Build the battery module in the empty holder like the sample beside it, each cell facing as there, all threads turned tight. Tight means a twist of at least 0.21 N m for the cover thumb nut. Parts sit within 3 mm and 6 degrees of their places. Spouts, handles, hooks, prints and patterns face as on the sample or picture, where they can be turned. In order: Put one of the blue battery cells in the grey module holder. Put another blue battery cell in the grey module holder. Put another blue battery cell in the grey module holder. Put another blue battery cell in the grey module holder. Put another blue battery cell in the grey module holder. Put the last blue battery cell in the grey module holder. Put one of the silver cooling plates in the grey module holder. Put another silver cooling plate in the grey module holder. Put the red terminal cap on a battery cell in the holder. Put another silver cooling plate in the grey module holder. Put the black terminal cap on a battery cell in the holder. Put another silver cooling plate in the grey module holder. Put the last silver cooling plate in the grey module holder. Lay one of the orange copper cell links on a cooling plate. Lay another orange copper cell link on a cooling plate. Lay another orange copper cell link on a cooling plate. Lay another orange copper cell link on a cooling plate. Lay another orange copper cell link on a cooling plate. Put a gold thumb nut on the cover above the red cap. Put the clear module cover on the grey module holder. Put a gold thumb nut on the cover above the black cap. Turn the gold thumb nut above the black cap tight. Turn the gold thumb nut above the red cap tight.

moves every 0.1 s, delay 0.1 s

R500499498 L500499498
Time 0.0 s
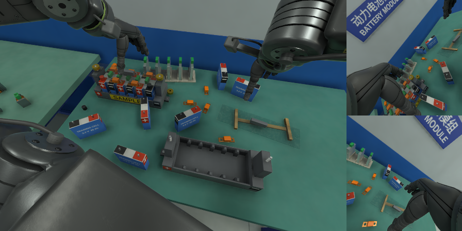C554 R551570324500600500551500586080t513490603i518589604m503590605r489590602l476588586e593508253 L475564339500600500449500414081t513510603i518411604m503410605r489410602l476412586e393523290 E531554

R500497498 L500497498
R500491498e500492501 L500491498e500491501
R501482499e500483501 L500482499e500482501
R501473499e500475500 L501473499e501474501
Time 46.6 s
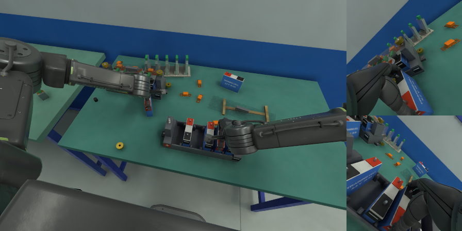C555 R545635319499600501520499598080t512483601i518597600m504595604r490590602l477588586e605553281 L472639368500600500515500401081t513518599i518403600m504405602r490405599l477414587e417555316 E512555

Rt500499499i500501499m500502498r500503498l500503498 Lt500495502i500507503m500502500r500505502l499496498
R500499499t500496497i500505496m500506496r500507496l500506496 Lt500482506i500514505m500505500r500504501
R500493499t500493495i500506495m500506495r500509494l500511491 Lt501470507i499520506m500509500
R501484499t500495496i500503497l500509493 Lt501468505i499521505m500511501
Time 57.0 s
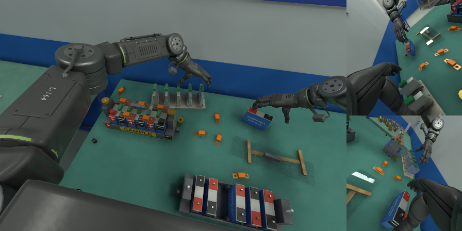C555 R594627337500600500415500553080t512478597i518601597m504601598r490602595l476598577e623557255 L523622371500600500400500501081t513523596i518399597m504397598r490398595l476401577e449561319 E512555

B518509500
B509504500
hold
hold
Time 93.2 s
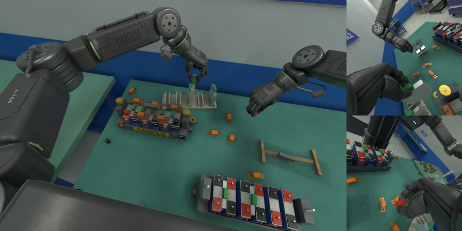C555 R573614331500600500405500469010t513527604i520551605m505550605r492535547l482535543e612545274 L520595352500600500400500507008t512471605i521452606m505451605r492465548l482466543e432559321 E512555

L526506444499504500500
L527506442499505500500
L527507442499504499500
L527507442500504499500
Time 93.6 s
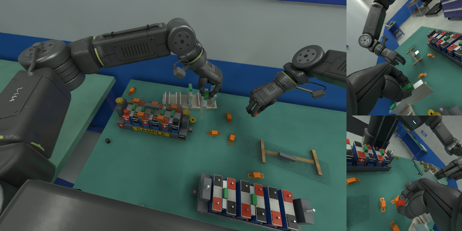C555 R573614331500600500405500469010t513527604i520551605m505550605r492535547l482535543e612545274 L529597334500600500401500512008t512471605i521452606m505451605r491465547l482465543e435559321 E512555

L527507442500504499500e524502503
L527506442500505500500e529500503
L525505445e529498503
L522505450499504500500
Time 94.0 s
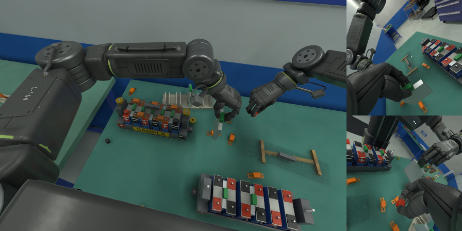C555 R573614331500600500405500469010t513527604i520551605m505550605r492535547l482535543e612545274 L539600314500600501401500517008t512471605i521452606m505451605r491465547l482465543e442560322 E512555

L517504462
L511502474t504484495r500499500
L505501486500501499500
hold
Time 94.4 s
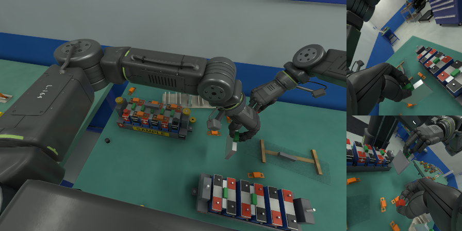C555 R573613331500600500405500469010t513527604i520551605m505550605r492535547l482535543e611545274 L546601300500600500402500520008t512471605i521452606m505451605r491464547l482465543e451559323 E512555

hold
hold
hold
hold
hold
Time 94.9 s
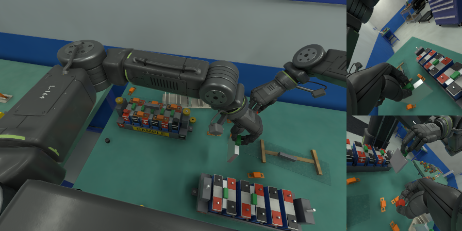C555 R573613331500600500405500469010t513527604i520551605m505550605r492535547l482535543e612545274 L547601299500600500402500521008t513471605i521452606m505451605r491464547l482465543e452560323 E512555

R498499499 L498499500
R497499499
L498499500
hold
hold
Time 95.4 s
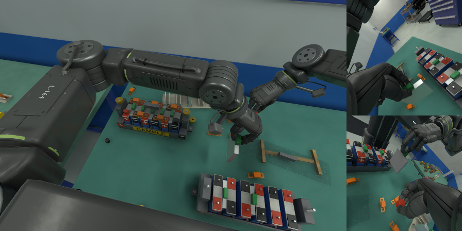C555 R573613331500600500405500469010t513527604i520551605m505550605r492535547l482535543e611545274 L546601299500600500402500521008t513471605i521452606m505451605r491464547l482465543e452560323 E512555

hold
B494494500
B484484500
B473473500
B465465500
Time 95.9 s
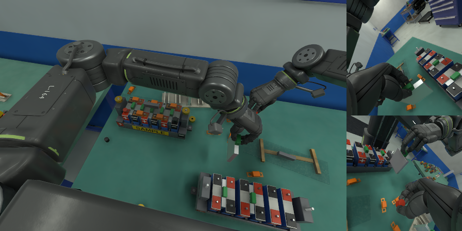C556 R573613330500600500405500469010t513527604i520551605m505550605r492535547l482535543e613544271 L547601298501600499402501520008t513471605i521452606m505451605r491464547l482465543e453559320 E512555

B460459500
B458457500
B460459500
B466465500
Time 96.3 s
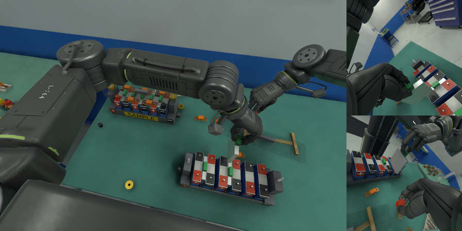C555 R573613331500600501405500469010t513527604i520551605m505550605r492535547l482535543e611545274 L546601299500600500402500521008t513471605i521452606m505451605r491464547l482465543e451559324 E512555

B475474500
Rt500514495i499493498r499501500 B486485500
hold
hold
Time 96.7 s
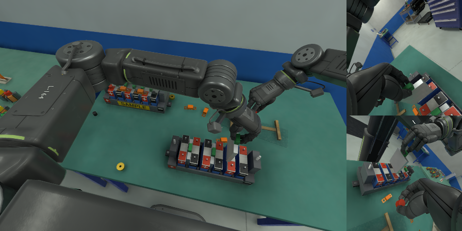C555 R572613332499600501405500469010t513527604i520551605m505550605r492535547l482535543e610545276 L546601300500600500402500520008t513471605i521452606m505451605r491464547l482465543e450560325 E512555

hold
hold
hold
R501498496 L501503494500499500500
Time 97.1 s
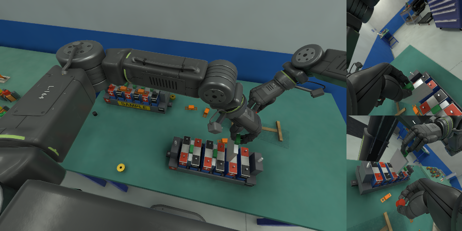C555 R573613331500600500405500469010t512528604i521551606m505550606r491536547l482535543e612545273 L547601299501600500402501520008t513471605i521452606m505451605r491464547l482465543e452559322 E512555

Rt502512496m500493496 L500509495499498500500
L499514496498497500500
L499515496498497499500
L499514496
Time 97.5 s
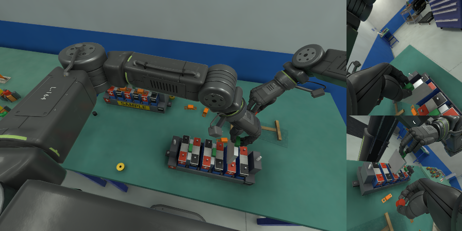C555 R572613332500600500405500469010t513528604i521551606m505550605r491536547l482535543e611545274 L547603298500600499402501519008t513471605i521452606m505451605r491464547l482465543e452561323 E512555

R499499498 L499514496t502484495
L499522497
L499530499
L498537500
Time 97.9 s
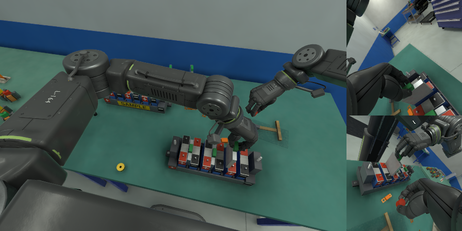C555 R573613331500600500405500469009t513528604i521551606m505550605r491536547l482535543e611545274 L547609297501600498401501517007t513471605i521452606m505451605r491464547l482465543e451565322 E512555

L498538500
Ri498492497m500494498 L498534499
L499526498
L499518499
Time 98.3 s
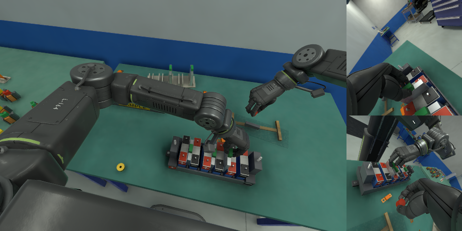C555 R573613331500600500405500469009t513528604i520551606m505550605r491536547l482535543e612545274 L547622297501600498401501517007t513471605i521452606m505451605r491464547l482465543e451573320 E512555

L499513499t502488496i498507497m499504498
L499508499t501496499i500502499m500501499
L499504499t500501500i500499500m500499500
Lt500501500i500499500
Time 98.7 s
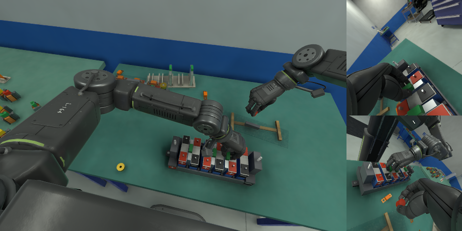C555 R573613331500600500405500469009t513528604i520551605m505550605r491536547l482535543e611545274 L547628297501600498401501517008t513472605i520451606m505450605r491464547l482465543e451576319 E512555

Lt500501500i500498500m500498500
L499493499t500502500i500497500m500497500e501493502
L498486499t500505499i500493500m500494500r500501501l500501501
L493475502500499500500t500506499i499493499r500500503
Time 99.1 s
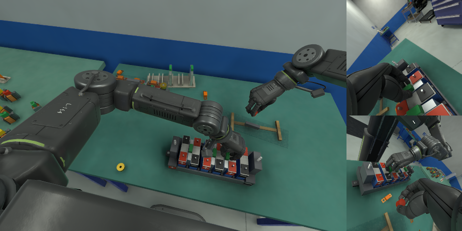C555 R573613331500600500405500469009t513528604i520551605m505550605r491536547l482535543e611545274 L547628297501600498401501517013t512474605i521449606m505448605r491464547l482465543e451576319 E512555

L485469505500498500500t500500499i499499499m500500501r500501504l500501504
L470474512500497500500t500503499i500496499m500496500r500503504
R497499499 L457485517500496500500t500503500i500496500m500496500r500502503l501501505
R494499497500498500500 L446496522500495501500t500504500r500501503
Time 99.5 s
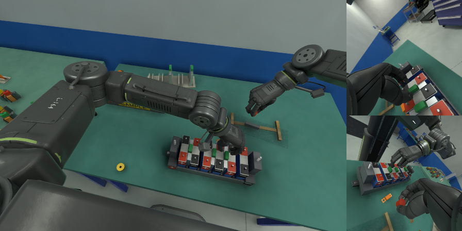C555 R572613331500600500405500469009t513528604i520551605m505550605r491536547l482535543e611545274 L542619299501600498401502515021t512478604i520444605m505444606r491466551l482466546e446571321 E512555

R488499494500495500500 L441501524500494501500m500498500
R479500488500490500500 L439503525500494501500r500500502l500500502e438490485
R469500482500486500500 L438503525500494501500l500500501
R461500477500482500500 L438503525500494501500r500500501
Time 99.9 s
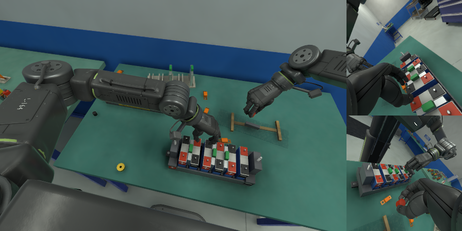C555 R569613330499600500407499464009t513528604i520551605m505550605r491536547l482535543e611545274 L523619308501600498400501508029t512481604i520440605m505440605r492467554l482467549e426568317 E512555

R456500475500479500500e487495513 L438504526500494501500
R454501474500478500500e484496516 L439506526500494500500
R453501474500478500500e481495518 L439507526500494501500
R454501473500478500500e479497519 L440509525501494501500
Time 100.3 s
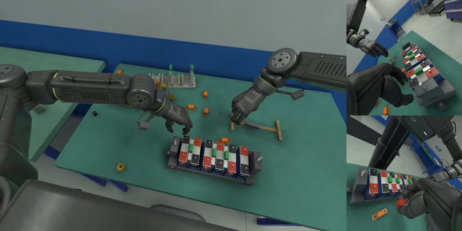C555 R555613322500600500418500443009t513528604i520551605m505550605r491536547l482535543e608543278 L502620317501600498400501501029t512481604i520440605m505440605r492467555l482467550e406565308 E512555

R454501473500478500500e477499520 L440511525501494501500
R455501473500478500500e474500521 L441513525501494501500
R454501474500478500500e470499522 L441513525500494501500
R454501474500478501500 L441513525500494501500
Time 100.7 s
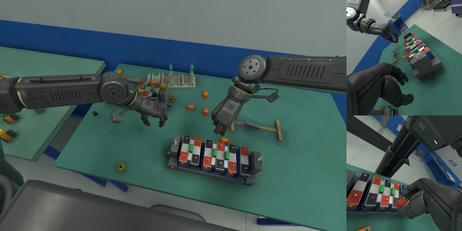C555 R539614313500600501436501423009t513528604i520551605m505550605r491536547l482535543e600542285 L481624326501600499400501494029t512482604i520440605m505440605r492467555l482467550e393562296 E512555

R454501474500478501500 L441513525500494501500
R455501473500478501500 L441513525501495501500
R456502474500478500500e460503520 L442513524501495501500
R462508477500481500500e460505518 L442513525501494500500
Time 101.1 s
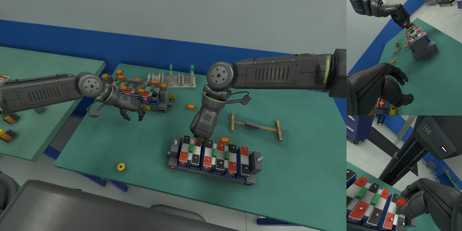C555 R523614304500600501459501409009t513528604i520551605m505550605r491536547l482535543e589542292 L461628335500600499401500487029t512482604i520440605m505440605r492467555l482467550e386561287 E512555

R469514481500485500500e463508515 L442513524501494500500
R481518487500490501500 L442513525501494501500
R491517493 L442512524501494501500
R498511497 L443512525501494501500
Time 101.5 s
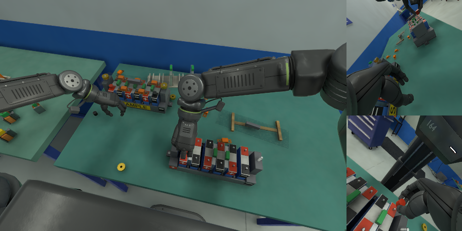C555 R512618298501600501476501403009t513528604i520551605m505550605r491536547l482535543e577544298 L443633343501600499402501481029t512482604i520440605m505440605r492467555l482467550e384561282 E512555

R501506499500500500500 L443512524501494501500
R501501499 L446512523501495501500
L450511520500495501500
L462508516500496501500e509506513
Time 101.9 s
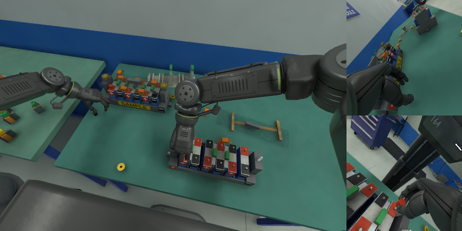C555 R511622297500600500479500402009t513528604i520551605m505550605r491536547l482535543e575547298 L420638353501600500404501473029t512482604i520440605m505440605r492467555l482467550e384563283 E512555

L475505510
L488502505
L496500501
hold
